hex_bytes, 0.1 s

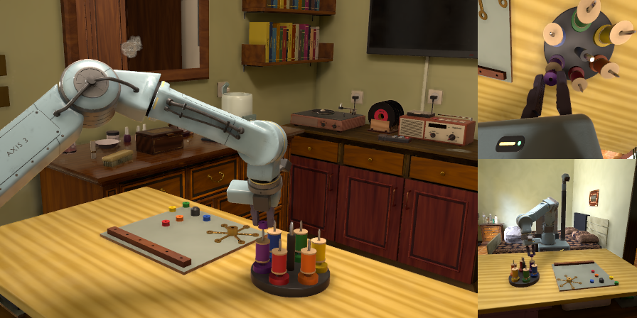R 65 393 1020, 10 94 32, 96 0 -29, 20. Base. Camera 527, 0 25 97, 100 -1 0

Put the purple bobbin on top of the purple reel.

7E48098547FE80A7FFC72800800800
